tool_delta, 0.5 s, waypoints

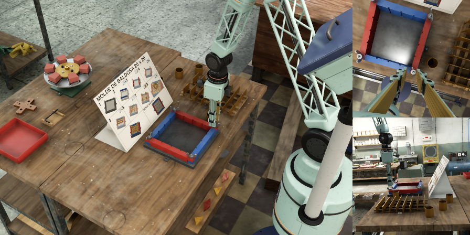R 172 1297 1385, 0 100 0, 39 0 92, 32. Base. Camera 1403, 0 68 73, 100 0 0

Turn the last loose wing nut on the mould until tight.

R496510525500500496512 B500500500
